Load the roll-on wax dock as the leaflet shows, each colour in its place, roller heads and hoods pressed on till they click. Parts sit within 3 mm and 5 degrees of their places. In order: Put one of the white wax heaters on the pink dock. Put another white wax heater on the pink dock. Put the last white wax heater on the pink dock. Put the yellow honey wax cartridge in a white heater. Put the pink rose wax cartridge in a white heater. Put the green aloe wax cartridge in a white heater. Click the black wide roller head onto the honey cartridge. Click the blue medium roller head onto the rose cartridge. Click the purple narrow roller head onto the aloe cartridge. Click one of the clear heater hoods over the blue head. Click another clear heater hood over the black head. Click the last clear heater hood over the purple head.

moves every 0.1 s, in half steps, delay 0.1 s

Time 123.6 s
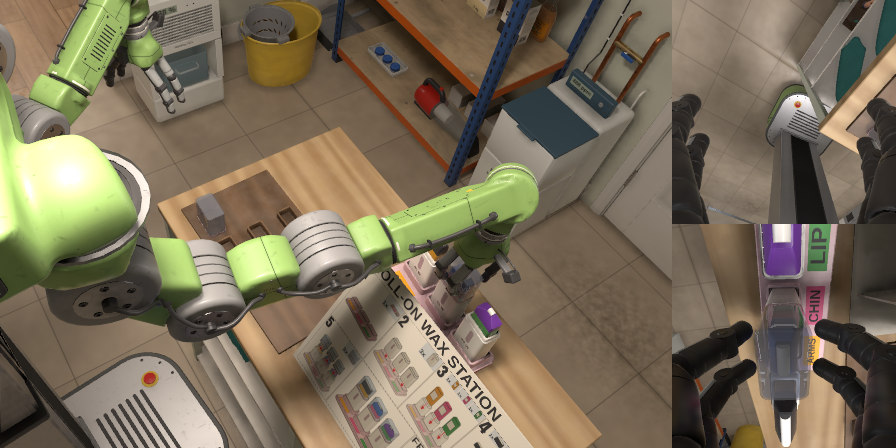C555 R580741391500600500411500454049t518468647i518532646m482533646r482467647e508682361 L420736490500600500590500457126t518574647i518426647m482426647r482574647e389700425

R499428498t500499500i500501501r500499500
R497410499
R496398498i500501500
R494398499
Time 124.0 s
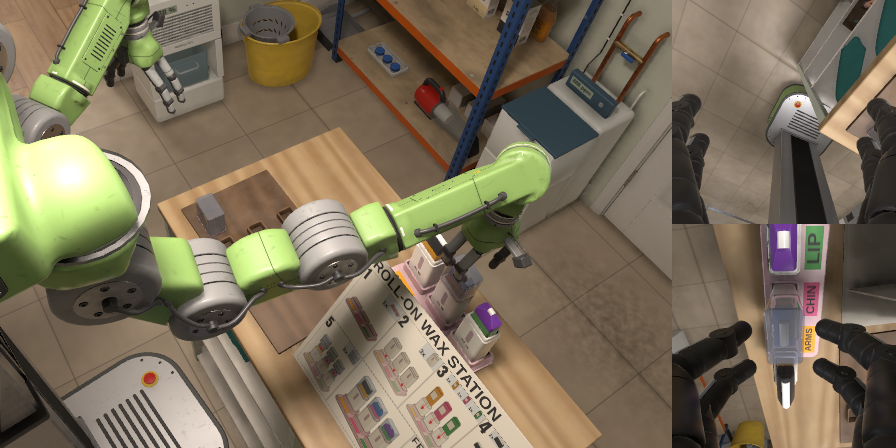C555 R580727391500600500411501454051t518467647i518533647m482533646r482467647e509675362 L420736490500600500590500457126t518574647i518426647m482426647r482574647e389700425

R488406503e503450505
R475420509
R458440516
R438460522
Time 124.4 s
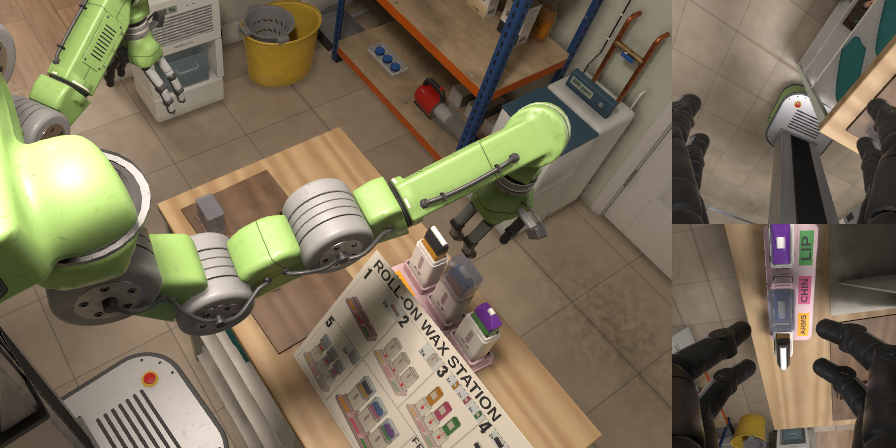C555 R578708392501600501411501454051t518467647i518533646m482533646r482467647e508665362 L420736490500600500590500457126t518574647i518426647m482426647r482574647e389700425

R422480530500498500500
R406502535
R397518539500498500500
R395530540504498495500
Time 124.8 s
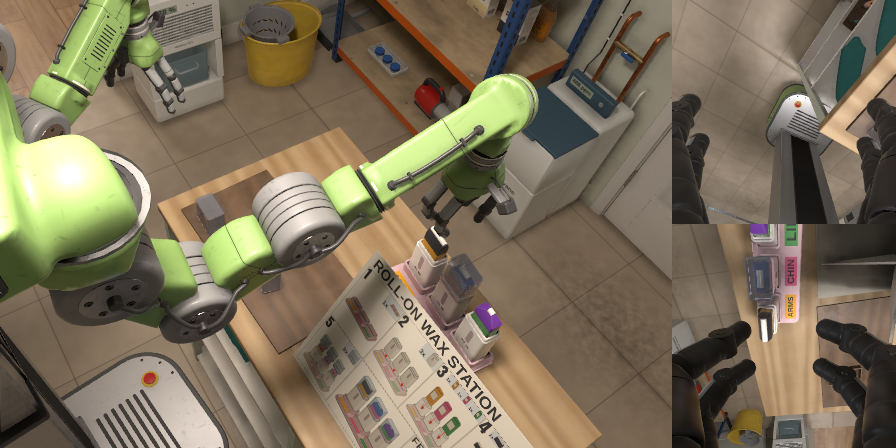C555 R563703398502600501412502453051t518467647i518534646m482533646r482467647e497665363 L420736490500600500590500457126t518574647i518426647m482426647r482574647e389700425

R394534539508498490500
R393536537511498491500
R393534537509496492500
R394536539508496497500
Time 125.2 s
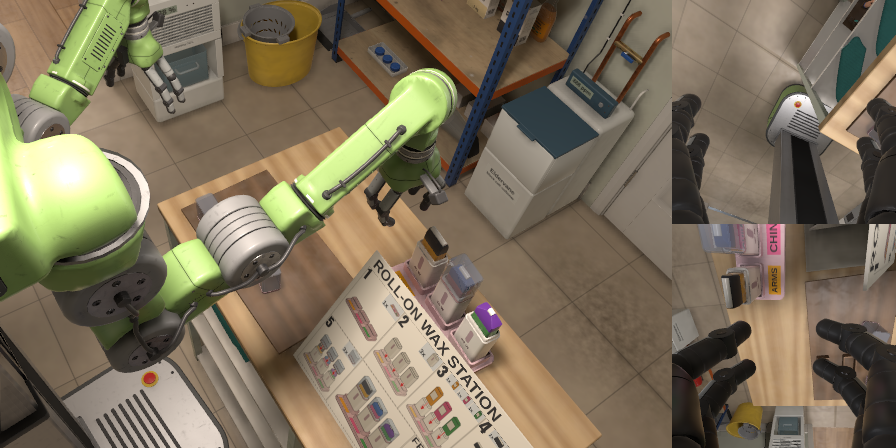C555 R542709406508599506413510452051t518467647i518534646m482533646r482467647e480678360 L420736491500600500590500457126t518574647i518426647m482426647r482574647e389700425

R395536540
R395536540502498503500
R395536540501498504500
R397536539498498508500
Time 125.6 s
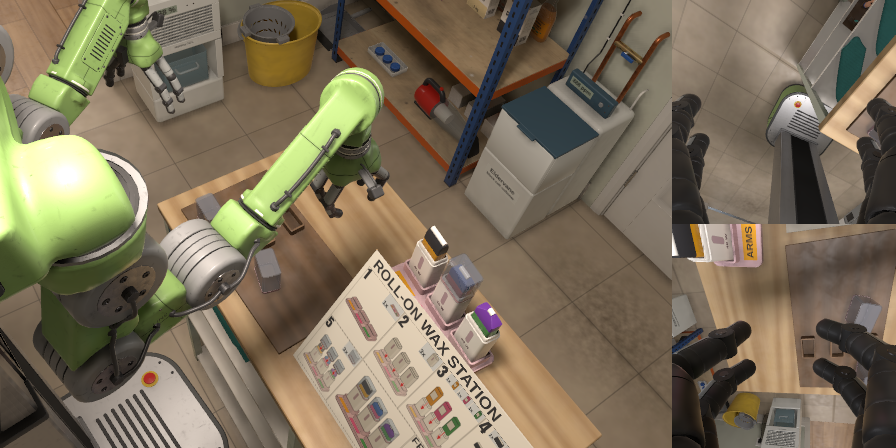C555 R521716414510599510414514451051t518467647i518534646m482533646r482467647e466688357 L420736490500600500590500457126t518574647i518426647m482426647r482574647e389700425

R397534539497498509500
R397534539497496509500
R397536539494496509500
R398534541491498508500
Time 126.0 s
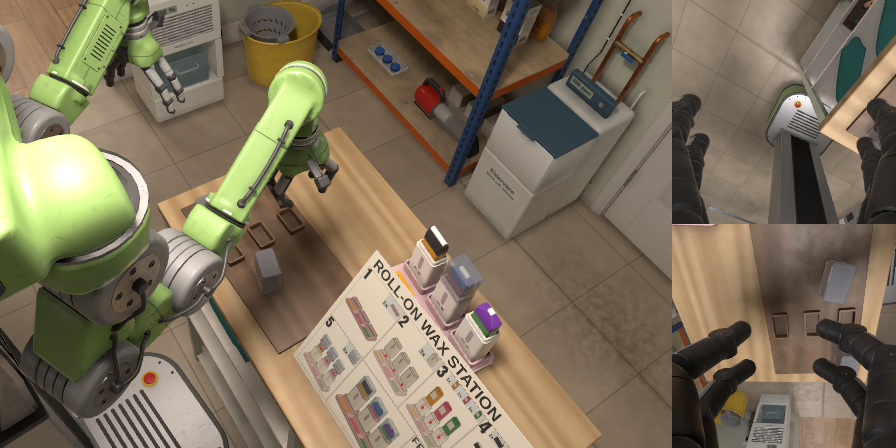C555 R499723423506600508414509449051t518467647i518534646m482533646r482467647e459692357 L420736491500600500590500457126t518574647i518426647m482426647r482574647e389700425

R398534541491498508500
R399534540492498505500e481524526 Le500498500
R403540538493498504500
R408548534e477522515
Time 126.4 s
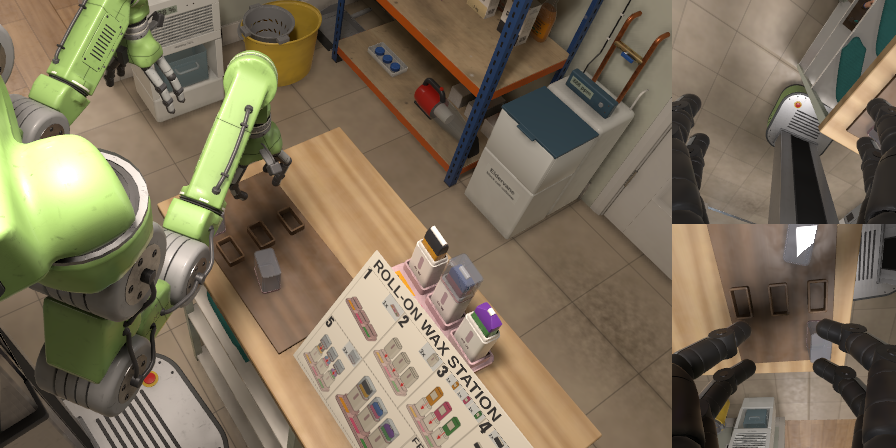C555 R478731431501600501415502448051t518467647i518534646m482533646r482467647e455695362 L420736491500600500590500457126t518574647i518426647m482426647r482574647e389700425

R417556530501498502500e478518507 Le500496500
R432568523
R447574518
R467578512
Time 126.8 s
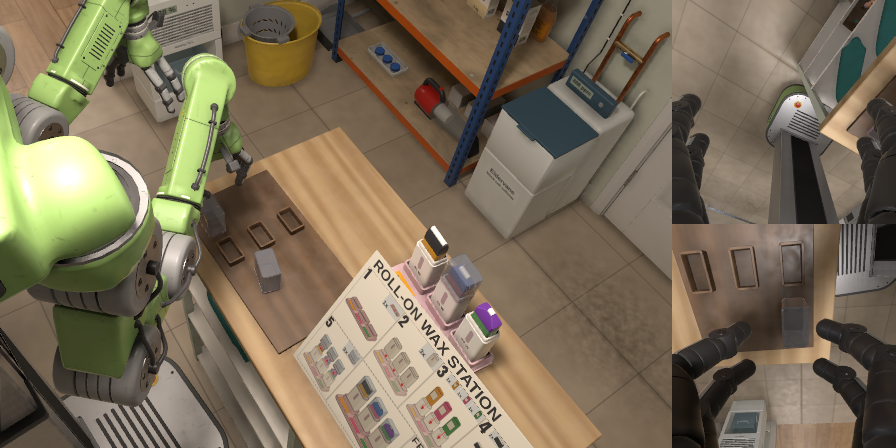C555 R461742438501600499415500447051t518467647i518534646m482533646r482467647e450701365 L420736491500600500590500457126t518574647i518426647m482426647r482574647e389699425

R482574505
R493558500
R499538498
R501516497
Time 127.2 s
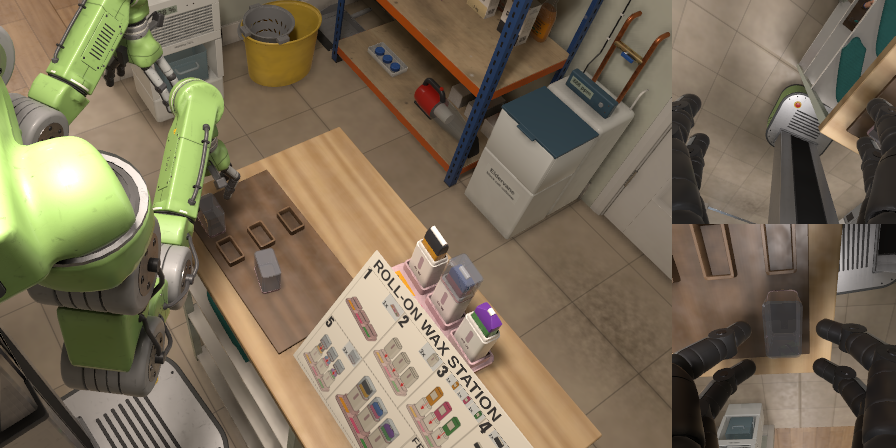C555 R456757440501600499415500447051t518467647i518534646m482533646r482467647e449709364 L420736491500600500590500457126t518574647i518426647m482426647r482574647e389699425

hold
hold
R501500497
hold
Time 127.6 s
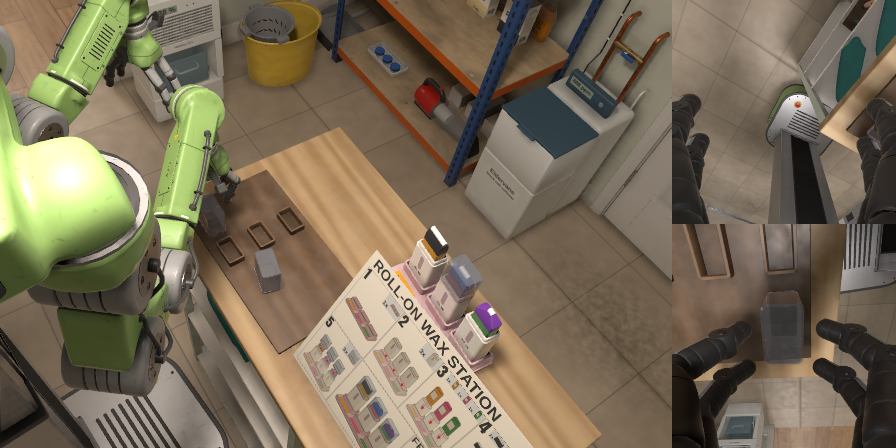C555 R456759440500600500415500447051t518467647i518534646m482533646r482467647e449710364 L420736491500600500590500457126t518574647i518426647m482426647r482574647e389699425

R501508497
R502520496e501498497
R502534496e501504494
R499540496501498502500e499514496 Le500498500
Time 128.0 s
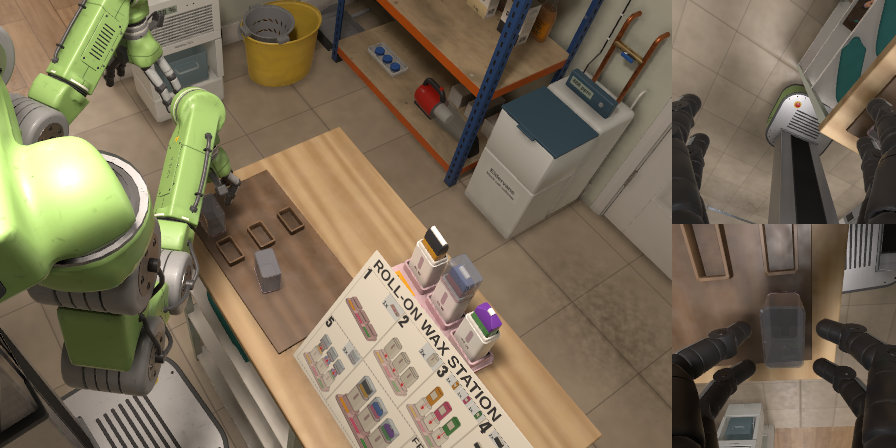C555 R457761440500600500415500447051t518467647i518534646m482533646r482467647e449710364 L420736491500600500590500457126t518574647i518426647m482426647r482574647e389699425

R498538497
R499526498
R501516497
hold
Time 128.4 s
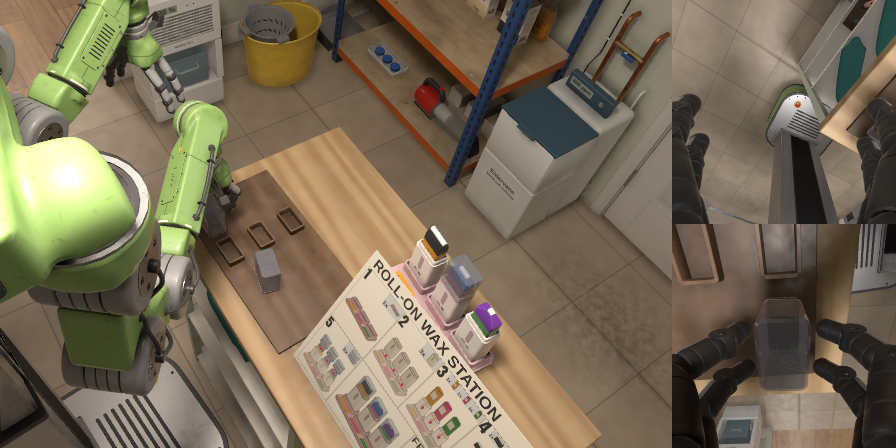C555 R457769439500600500416500446051t518467647i518534646m482533646r482467647e449713363 L420736491500600500590500457126t518574647i518426647m482426647r482574647e389699424

hold
hold
Rt500504500i500496500m500496500r500505500
Rt500510500i500490500m500491500r500510500
Rt500512500i500488500m500489500r500512500
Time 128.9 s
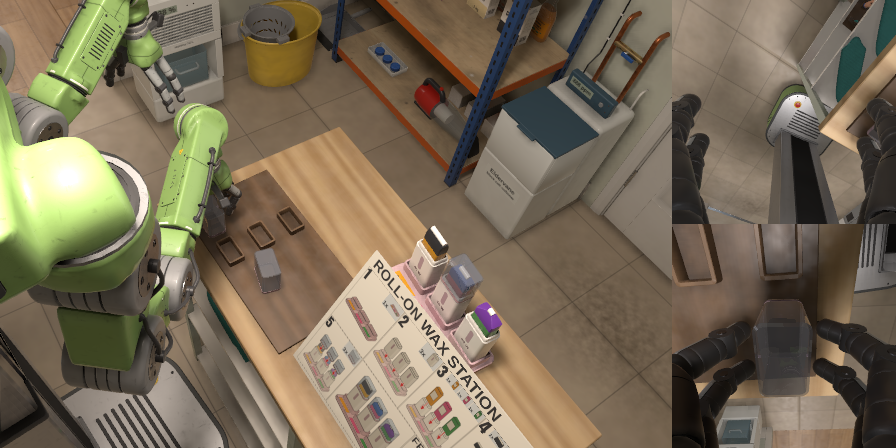C555 R457770439500600500416500446050t518467647i518533646m482532646r482467647e449713363 L420736491500600500590500457126t518574647i518426647m482426647r482574647e389699424

Rt500503500i500496500m500496500r500504499
Rt500513496i500480494m500480494r500520493
Rt500526489i500463483m500463483r500537482
Rt500534482i500454473m500454473r500546473
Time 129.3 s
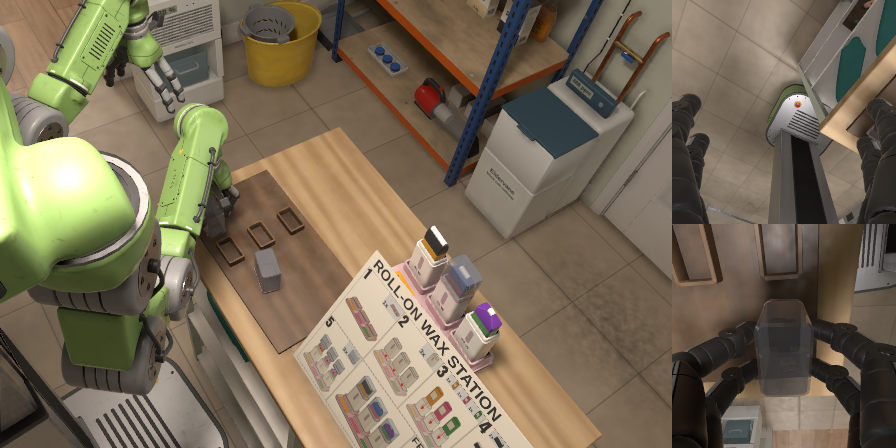C555 R457770439500600500416500446036t518474647i518526647m482526646r482474647e449713363 L420736491500600500590500457126t518574647i518426647m482426647r482574647e389699424

Rt500533483i500455474m500455474
R501492497t500532484r500545475
R505476497
R519460492
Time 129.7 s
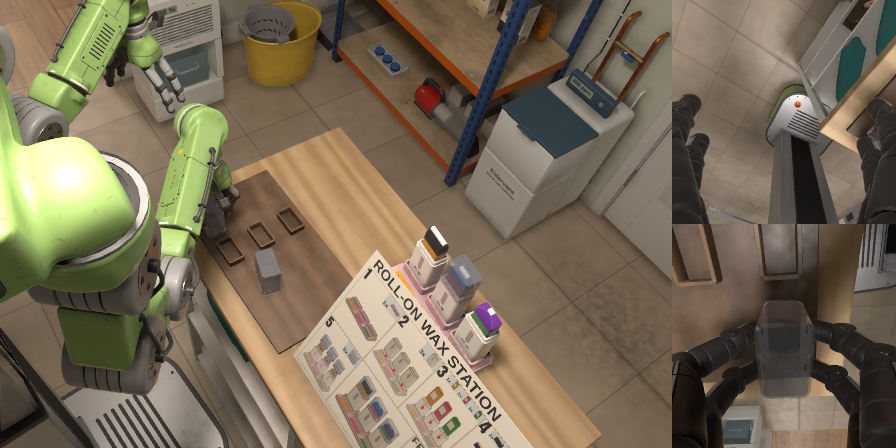C555 R457769439500600500416500446033t518476646i518525646m482525646r482476645e449713363 L420736491500600500590500457126t518574647i518426647m482426647r482574647e389699424

R544448488500502500500 Le501506502
R569444481
R587446476
R597452472499502498500
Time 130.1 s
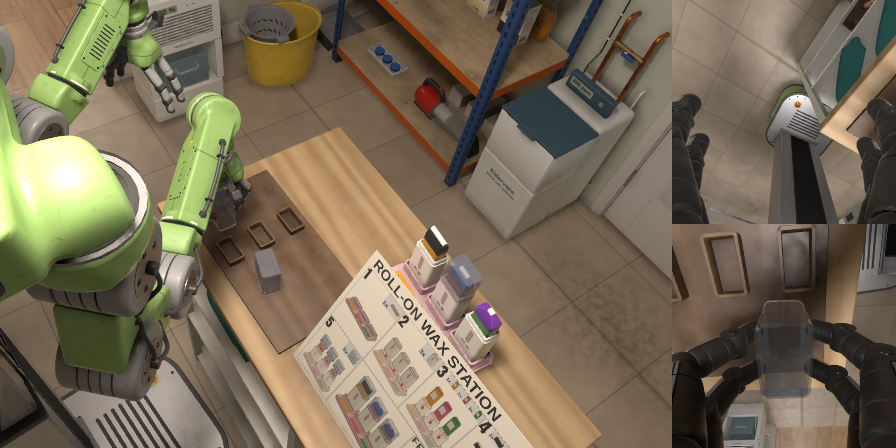C555 R465760438500600501415500447033t518476646i518525646m482525646r482476646e451709362 L420736491500600500590500457126t518574647i518426647m482426647r482574647e389700425

R601456472499504498500
R601460472
R600460473
R601460472499502498500
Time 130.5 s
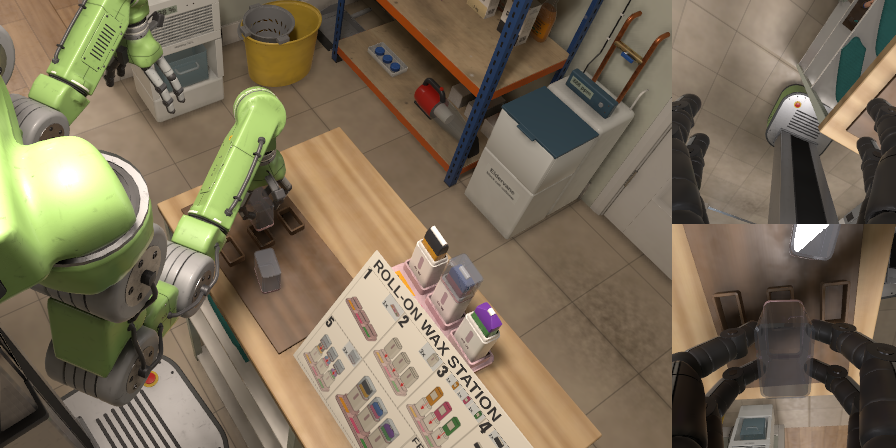C555 R485751433500600501414500448033t518476646i518525646m482525646r482476645e457704362 L420736491500600500590500457126t518574647i518426647m482426647r482574647e389700425

R600458473
R600460473499502498500
R601460472500502500500
R601460472500504500500
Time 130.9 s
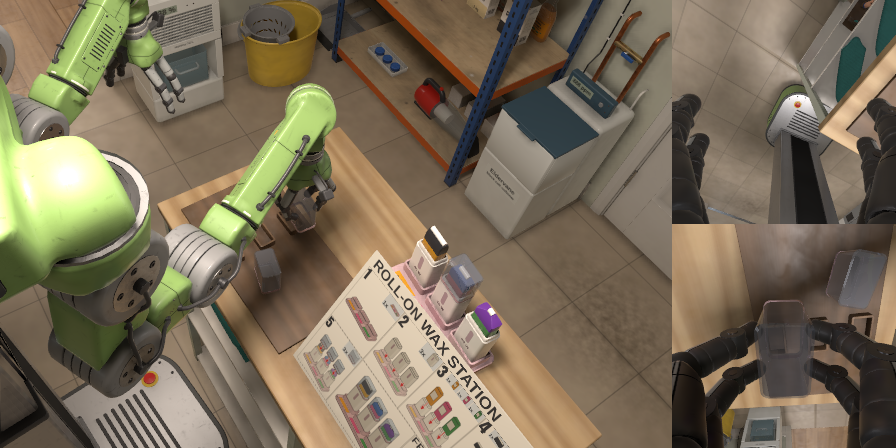C555 R506743428500600500414500449033t518476646i518525646m482525646r482476645e465698365 L420736491500600500590500457126t518574647i518426647m482426647r482574647e389700425

R598458471
R598458471
R600458473501502497500
R600458473501504497500
